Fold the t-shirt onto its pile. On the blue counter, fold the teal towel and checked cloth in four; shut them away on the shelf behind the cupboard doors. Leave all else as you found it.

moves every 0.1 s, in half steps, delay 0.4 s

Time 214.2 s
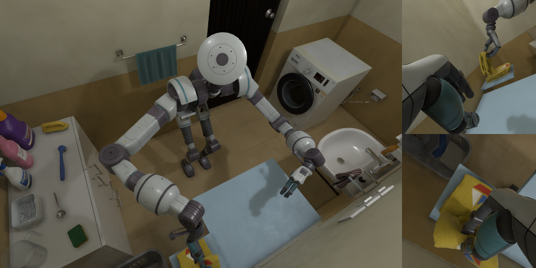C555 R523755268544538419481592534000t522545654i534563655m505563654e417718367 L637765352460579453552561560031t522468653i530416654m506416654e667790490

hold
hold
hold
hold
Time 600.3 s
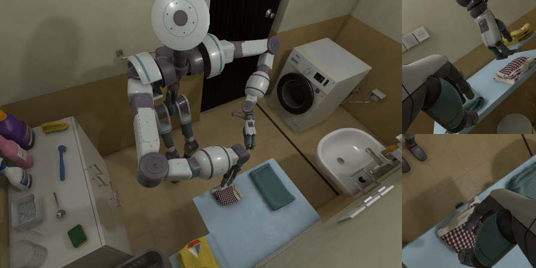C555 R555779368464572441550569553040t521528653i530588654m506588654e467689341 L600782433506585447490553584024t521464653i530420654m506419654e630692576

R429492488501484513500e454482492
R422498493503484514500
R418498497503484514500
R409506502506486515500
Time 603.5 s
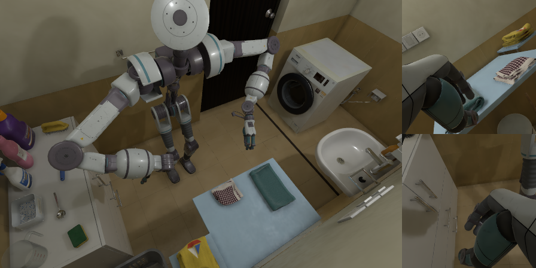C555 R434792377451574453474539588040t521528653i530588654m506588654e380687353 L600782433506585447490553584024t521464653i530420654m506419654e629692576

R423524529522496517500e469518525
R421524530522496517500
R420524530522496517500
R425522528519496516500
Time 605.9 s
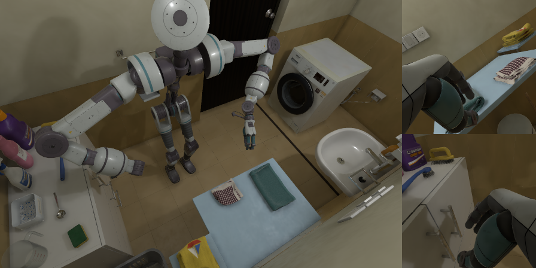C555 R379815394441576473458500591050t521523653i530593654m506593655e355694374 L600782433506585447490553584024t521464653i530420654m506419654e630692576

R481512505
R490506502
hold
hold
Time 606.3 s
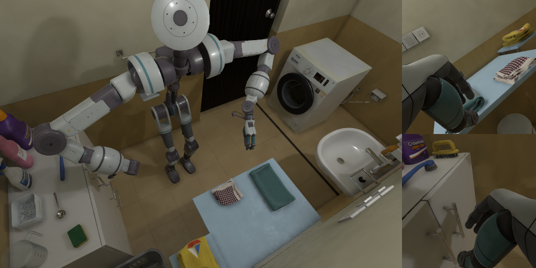C555 R372821395444578472456500590050t521523653i530593654m506593655e352694377 L600782433506585447490553584024t521464653i530420654m506419654e629692576

hold
Rt500503500i500499500m500498500
R497504497t500505500i500496500m500495500
R494506496t501507500m500498500
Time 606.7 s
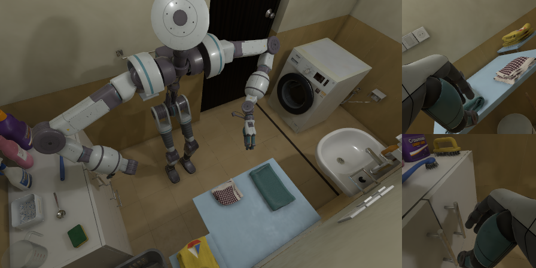C555 R371822396445578472455500589050t521523653i530593654m506593655e350693378 L600782433506585447490553584024t521464653i530420654m506419654e629692576

R493508494t500501500i500499500m500499500
R493508494i499500500m500499500
R493510494501498502500t500507499i500494499m500496499
R493508494t500501500i500498500m500498500
R493508494t500505499i500497499m500498499
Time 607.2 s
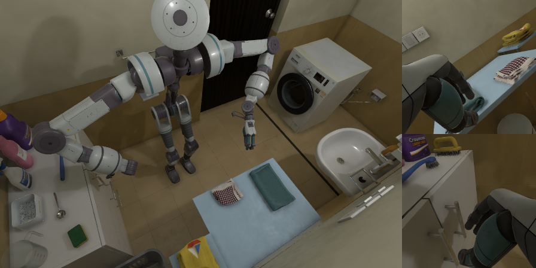C555 R370823395445578472455500589041t521528653i530589654m506590655e350694378 L600782433506585447490553584024t521464653i530420654m506419654e629692576

R493508494498500501500t500496501i500502501m500501501
R492508497
R492508497
R493508494
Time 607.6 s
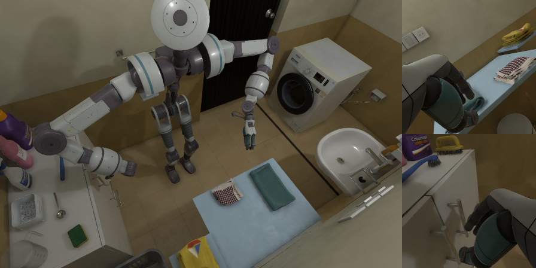C555 R368824394444578472454500589036t521531653i530586654m506588654e351695378 L600782433506585447490553584024t521464653i530420654m506419654e629692576

R493508494501498502500
R493508494
R492508495
R492506495498500501500
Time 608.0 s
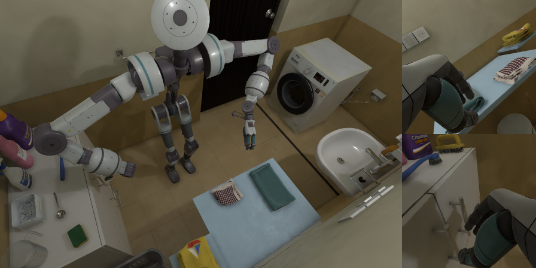C555 R367826393444578471454500589040t521528654i530588655m506589655e351695377 L600782433506585447490553584024t521464653i530420654m506419654e629692576

R492506495
R492508497
R492508495
R492506495
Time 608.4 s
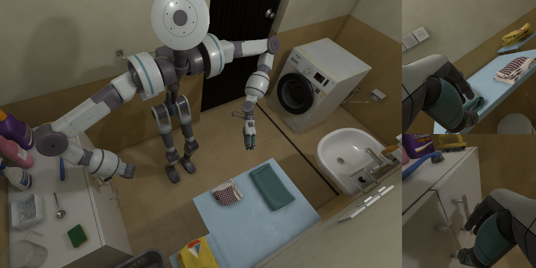C555 R365828392444577471454500589040t521528654i530588655m506589655e352696377 L600782433506585447490553584024t521464653i530420654m506419654e629692576

R492506495
R492506495
R492506495
R492506495
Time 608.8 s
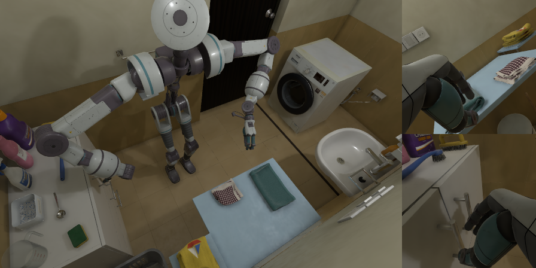C555 R364829391443577470454500589040t521528654i530588655m506589655e352696377 L600782433506585447490553584024t521464653i530420654m506419654e629692576

R492506495
R492506495
R490506495
R490506495
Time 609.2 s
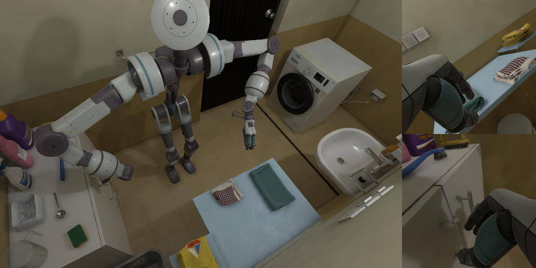C555 R362831389443577470454500589040t521528654i530588655m506589655e352696377 L600782433506585447490553584024t521464653i530420654m506419654e629692576

R492506495
R493504494
R494502496
hold
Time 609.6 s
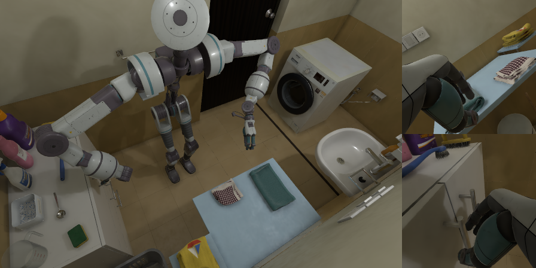C555 R360832388443577470454500589040t521528654i530588655m506589655e352697377 L600782433506585447490553584024t521464653i530420654m506419654e629692576

hold
hold
Rt500505500i500495500m500495500
Rt500506500i500494500m500494500
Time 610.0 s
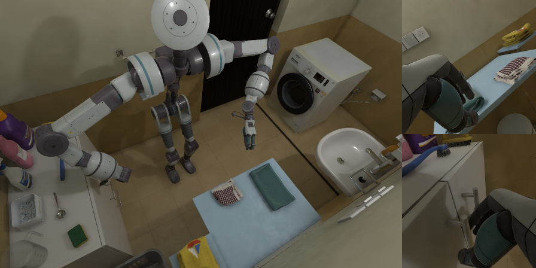C555 R359833387443577470454500589040t521528654i530588655m506589655e352697377 L600782433506585447490553584024t521464653i530420654m506419654e629692576

Rt500506500i500494500m500494500
Rt500505500i500494500m500494500
Rt500505500i500494500m500494500
Rt500505500i500494500m500494500
Rt500505500i500493500m500494500
Rt500505500i500493500m500494500
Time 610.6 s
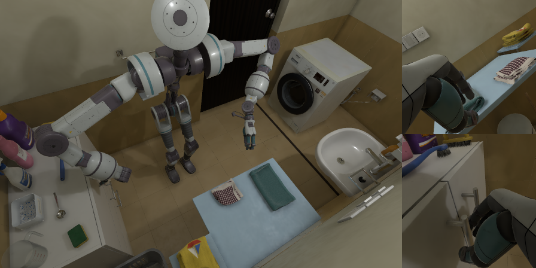C555 R359833388443577470454500589030t521533654i530583655m506583655e352697377 L600782433506585447490553584024t521464653i530420654m506419654e629692576

Rt500505500i500493500m500494500
Rt500505499i500493499m500494499
Rt500506499i500498499m500498499
Rt500505500
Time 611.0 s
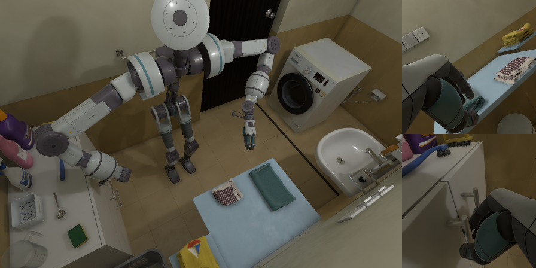C555 R359833388443577470454500589017t522538654i530576655m506576655e352697377 L600782433506585447490553584024t521464653i530420654m506419654e629692576

Rt500499500i500498499m500498499
R502500499t500507497i500491497m501494498
Rt502517493i499484494m501491496
Rt503525490i499481493m501489496
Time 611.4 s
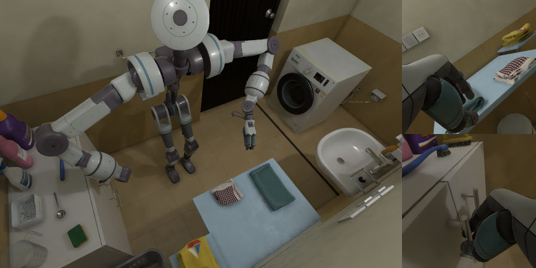C555 R358833388443577470454500589006t522544653i530570655m505571655e352697377 L600782433506585447490553584024t521464653i530420654m506419654e629692576

Rm500490496
hold
hold
hold
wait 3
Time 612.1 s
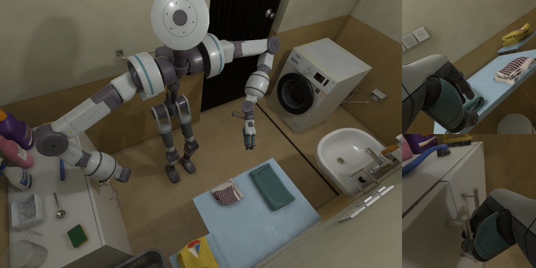C555 R358833388444577470454500589001t522547652i530567654m505570655e352697377 L600782433506585447490553584024t521464653i530420654m506419654e629692576

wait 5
R504500499
R506500500
R509500501500502500500
R511500502
R514500503500504500500
R517500504498504501500
R521500505498504501500
R526500507500506500500
R531500508500506500500
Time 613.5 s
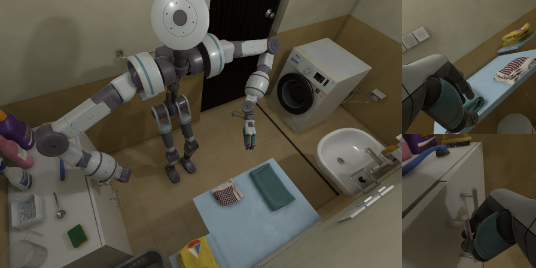C555 R359833388443577471454500589001t522547652i530567654m505570655e352697377 L600782433506585447490553584024t521464653i530420654m506419654e629692576

R533500509499506498500
R536500510499508498500
R540500510500510500500
R544500509500510500500
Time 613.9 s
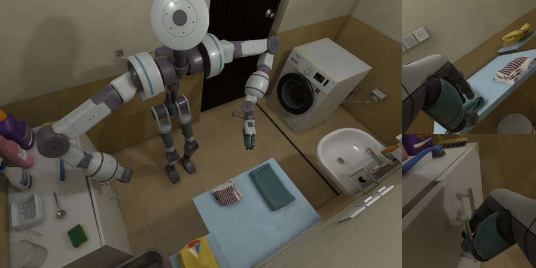C555 R362833389442577473457500590001t522547652i530567655m505570654e353698376 L600782433506585447490553584024t521464653i530420654m506419654e629692576

R548500509500512500500
R550502509500514500500
R555502509498514501500
R556502507498514501500
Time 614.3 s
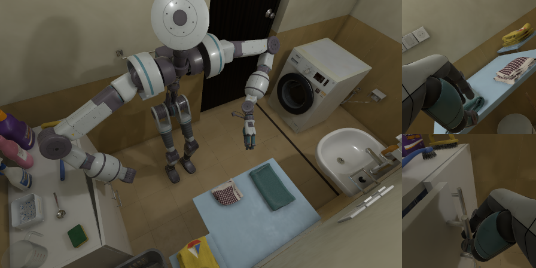C555 R367833391441577476462500592001t522547652i530567654m505570654e355700375 L600782433506585447490553584024t521464653i530420654m506419654e629692576

R558502506500514500500
R555502503499516498500
R556502502499516498500
R551502500498514501500
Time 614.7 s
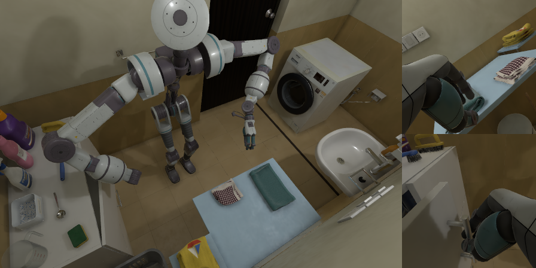C555 R377833394439577481470500595001t522547652i530567654m505570655e359703372 L600782433506585447490553584024t521464653i530420654m506419654e629692576

R547502499498512501500
R532502499498510501500
R516502496
hold
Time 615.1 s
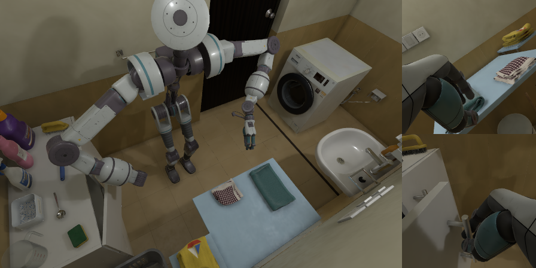C555 R388833396438577488480500598001t522547652i530567654m505570655e363706370 L600782433506585447490553584024t521464653i530420654m506419654e629692576

hold
R503502497
R518502495500504500500
R536502495499510498500
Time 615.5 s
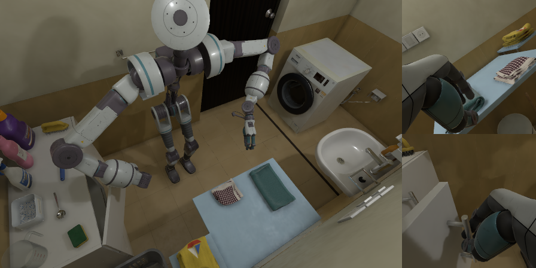C555 R395833396437577491487500599001t522547652i530567654m505570655e366709368 L600782433506585447490553584024t521464653i530420654m506419654e629692576

R551502494499514498500
R561504492499516498500
R569504489499518498500
R572502488499520496500
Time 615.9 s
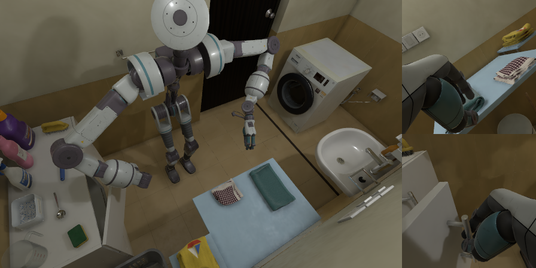C555 R396833396437577492487500599001t522547652i530567654m505570655e366709368 L600782433506585447490553584024t521464653i530420654m506419654e629692576

R575504482499520496500
R578504479499522498500
R581504476499522498500
R579504472497522497500
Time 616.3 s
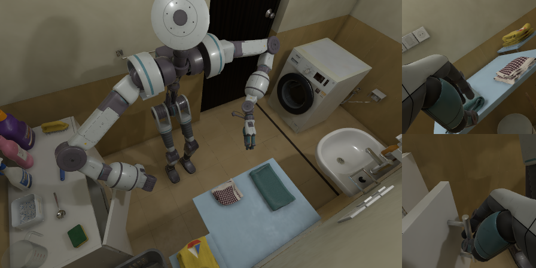C555 R408832396437578499498499600001t522547652i530567654m505570655e371712366 L600782433506585447490553584024t521464653i530420654m506419654e629692576

R578504468497522497500
R575504467497524497500
R574504463499524496500
R573504462499522496500
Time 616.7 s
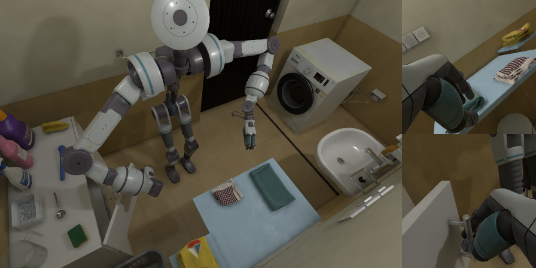C555 R424832394439579509513499599001t522548652i530567654m505570655e377715363 L600782433506585447490553584024t521464653i530420654m506419654e629692576

R572504458497522497500
R571504456497522497500
R568504453497522497500t502520492m502489495
R565504452497522497500
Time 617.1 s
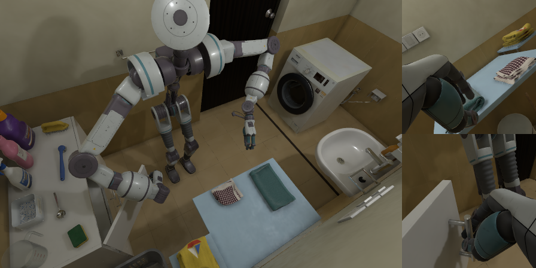C555 R440832389443581517528499596000t522548652i530567654m505571655e383718360 L600782433506585447490553584024t521464653i530420654m506419654e629692576

R562504449497522497500
R563502446497522497500
R560502443497522497500
R559502441497522499500
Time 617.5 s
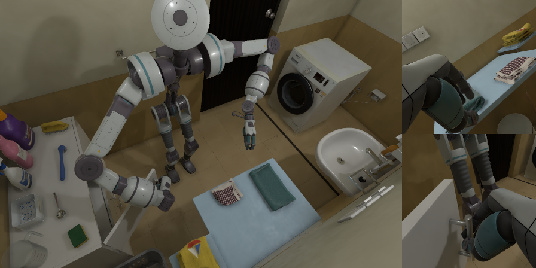C555 R456832382449582525542499591000t522549652i530567654m505571655e389721358 L600782433506585447490553584024t521464653i530420654m506419654e629692576

R553502442497522499500
R549502443497520497500
R540502448497518497500
R535502452497516499500
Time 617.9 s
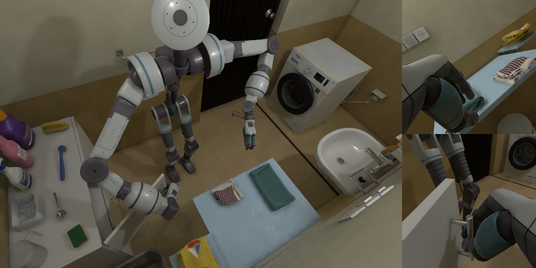C555 R469832372455584531556499583000t522549652i530567654m506572655e396724357 L600782433506585447490553584024t521464653i530420654m506419654e629692576

R529502457497514499500
R526502460497514499500
R520502467498512501500
R513502474498508501500
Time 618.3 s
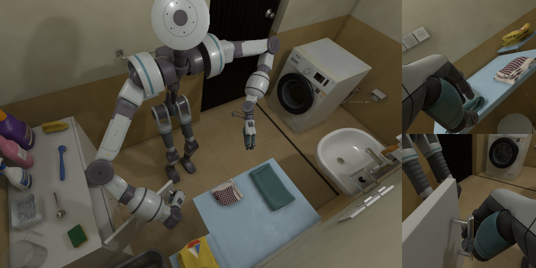C555 R480832362461585536567499574000t522549652i530566654m506572655e401726355 L600782433506585447490553584024t521464653i530420654m506419654e629692576

R507502485498504501500
R500502494
hold
Rt503520492m500488494
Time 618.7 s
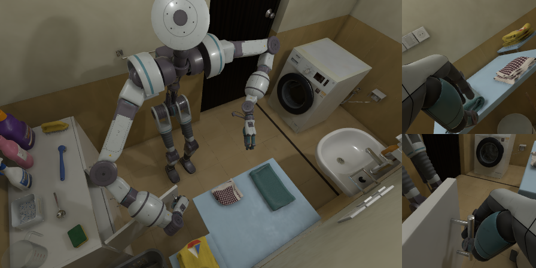C555 R487832355465585539573499568000t522549652i530566654m506572655e405727355 L600782433506585447490553584024t521464653i530420654m506419654e629692576

R500500500500500500500
hold
hold
hold
Rt503518494i499488495m501490496 L510500509507508495500
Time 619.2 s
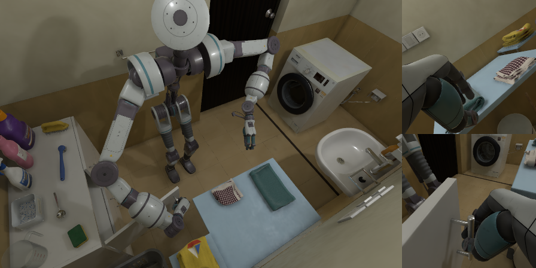C555 R488832353466585539575499567000t522549652i530566654m506572655e406727354 L600782433506585447490553584024t521464653i530420654m506419654e629692576

Rt501507498i500495498m501496499 L522502519514516491500
Rt500499500i500501500m500501500 L529502525515522490500
L526504524516522492500
Ri500501500 L526502524515520494500
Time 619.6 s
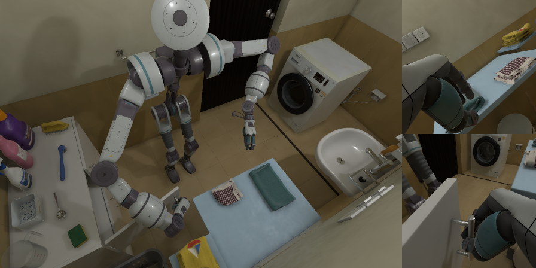C555 R488832353466586539575499567000t522548652i530565654m505571654e406727354 L600782433506585448491553584024t521464653i530420654m506419654e629692576

Rt500500499m500501500 L526502524513520495500
R497498499t500498500i500502500m500502500 L527502526513520495500
R495496498t500493500i500508500m500506500 L526504524512520498500
R497488497t500488501i499513499m501510499 L527504526512518498500
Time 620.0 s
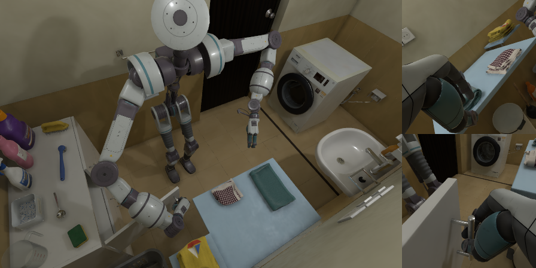C555 R488832353466585539575499567003t522546652i530567654m505573655e406727354 L605783438505590457507543590024t521464653i530420654m506419654e630684577

R499482498t500486501i499516499m501512499 L527504526511518500500
R502476499i500512500 L528504528509518501500
R500474500i500506501m501503501 L527504526507518502500
R501472497 L530504527505518502500
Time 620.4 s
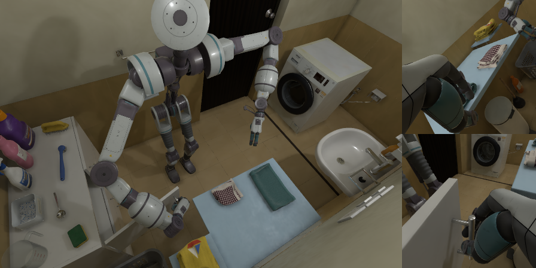C555 R487831352466585539575499567011t522543652i530572654m504577655e406727354 L610784444503593464520534592024t521464653i530420654m506419654e629678578

R501470497 L528504528506518504500
R501472497m500499500 L528504528504518505500
R501472497 L527504526502516506500
R500472500 L529506525501516508500
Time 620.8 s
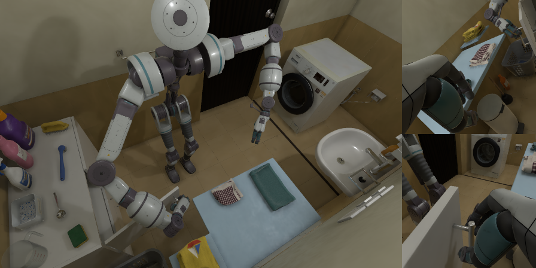C555 R487826352466585539575500567035t522531653i530586654m506587654e404725354 L615785449498595470532529590024t521464653i530420654m506419654e628675579

R500470500 L529504525501514508500
R499470498500502500500 L528506528499514509500
R501470497 L528506528498514507500
R499468498500506500500 L528506528497514508500
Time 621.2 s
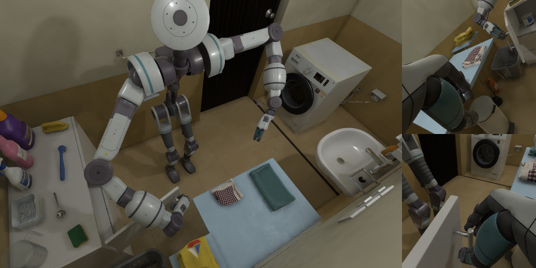C555 R488820352466586539575500567035t521531653i530586655m506585655e402722353 L621785455491596472542529586024t521464653i530420654m506419654e628674580

R501468502502506499500 L527506526495512510500
R499466503502508499500 L528506528493512511500
R501466502500510500500 L528506528492510512500
R500464500500510500500 L528506528489510511500
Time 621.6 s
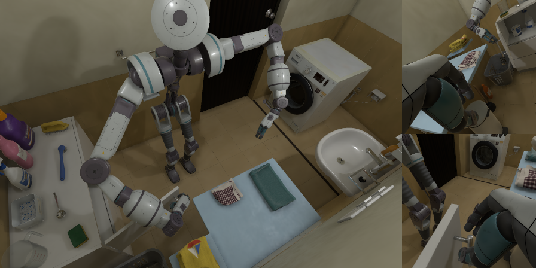C555 R488814351466586539575500566035t521531653i530586655m506585655e399719353 L626786461483595473549532581024t521464653i530420654m506419654e628675580

R500464500500510500500 L528506528489508511500
R498464501500510500500 L530506527487508511500
R499462503500510500500 L530506527485508512500
R499464503502510499500 L528508528485506510500
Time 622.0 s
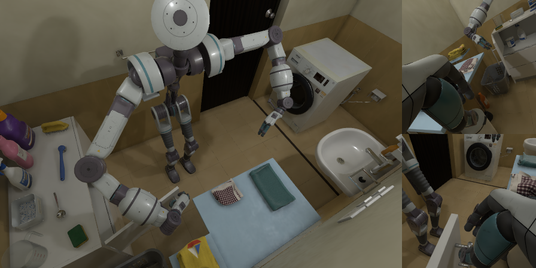C555 R488807352469586541579500561035t521531653i530586655m506585655e395716353 L632787466474591469553541575024t521464653i530420654m506419654e629678579

R500464500502510499500 L527508531483504511500
R500464500502510499500 L527508531481504512500
R500466500500510500500 L525510527480502510500
R501478502 L516506515
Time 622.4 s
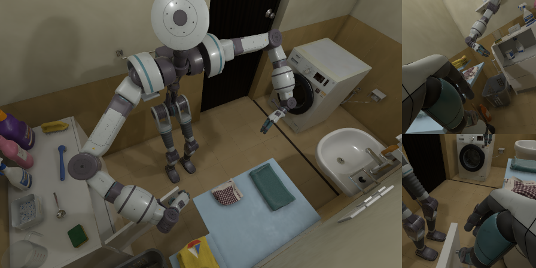C555 R487799352472586543583500555035t521531653i530586655m506585655e390712354 L637788472464585462553552567024t521464653i530420654m506419654e630682577

L505502507496500501500
hold
hold
hold
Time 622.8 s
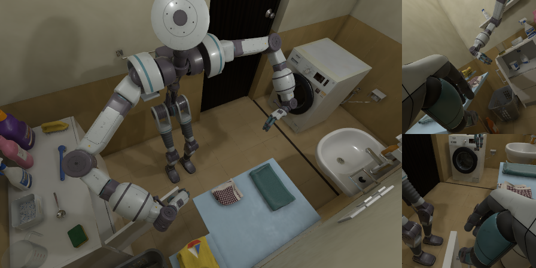C555 R488792352475586545587500550035t521531653i530586655m506585655e385708355 L642789477458577451550564558024t521464653i530420654m506419654e630687575

hold
R500500500
hold
L497500499
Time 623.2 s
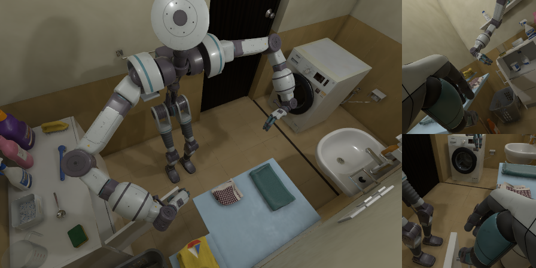C555 R488792353475586545587499549035t521531653i530586655m506585655e385708355 L642789478458576451550564558024t521464653i530420654m506419654e630688575

hold
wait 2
R514490508489502489500t500496500i500504500m500504500
R527480515479504478500t500493500i500507500m500508500
R534476521474506471500t500489500i500510500m500511500
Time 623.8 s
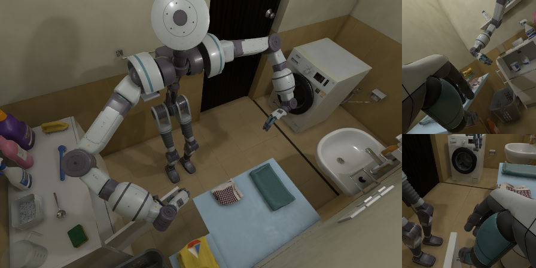C555 R488792353475586545587500549035t521531653i530586655m506585655e385708355 L642789477458577451550564558024t521464653i530420654m506419654e630688575

R534478523474506471500t500489500i500511500m500511500
R536478523476508471500t500488500i500511500m500511500
R536476521478508470500t500488500i500512500m500511500
R536480521478508470500t500490500i500509500m500509500
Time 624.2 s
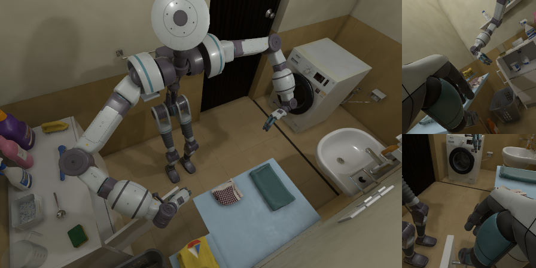C555 R491790354482590539587497548041t521528653i530589655m506589655e382706357 L642789477458576451550564558024t521464653i530420654m506419654e630688575

R534480523479508472500i500506500
R534480523480508471500
R536480523481508473500e477488513
R537486524483508472500
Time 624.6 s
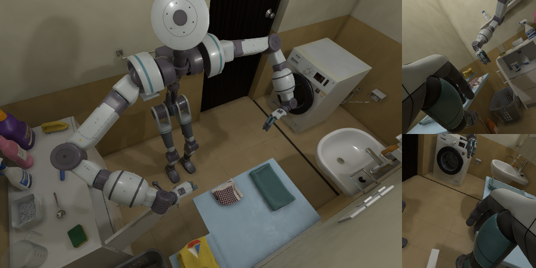C555 R499786358502597524588487545068t521514653i530602655m506603655e374704361 L642789478458576451550564558024t521464653i530420654m506419654e630688575

R540490527485510471500
R542494531487510473500
R542492531487510473500 L500500500
R542492531488510475500
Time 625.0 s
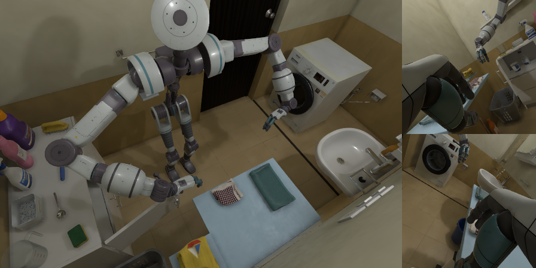C555 R507782362522597509587476543080t521508653i530608655m506608655e368702364 L642789478458576451550564558024t521464653i530420654m506419654e630688575

R542492531490510474500
R542492533492510473500
R542494531492512473500
R542494531492514473500e522506485
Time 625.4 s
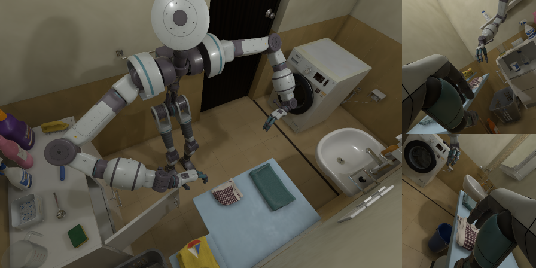C555 R516780367540591498584464540080t521508653i530608655m506608655e366703366 L642789477458577451550564558024t521464653i530420654m506419654e630688575

R542492531493514475500e531506480
R542496533495514474500e531522486
R539504536497516475500
R540504538499516475500
